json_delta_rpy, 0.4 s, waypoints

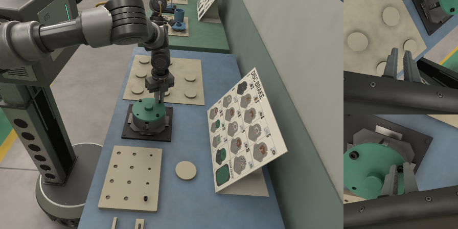R 504 -21 96, 0 0 -100, 83 56 0, 12. L 451 228 186, 2 -44 -90, -69 -66 31, 12. Base. Camera 583 -790 769, -2 72 -70, 99 9 6

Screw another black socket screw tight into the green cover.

{"right": {"position": {"x": 0.2, "y": 0.2, "z": 1.9}, "rotation": {"roll": -0.1, "pitch": 0.0, "yaw": -57.0}, "grip": 0.00}, "left": {"position": {"x": -0.5, "y": 0.1, "z": 0.2}}}
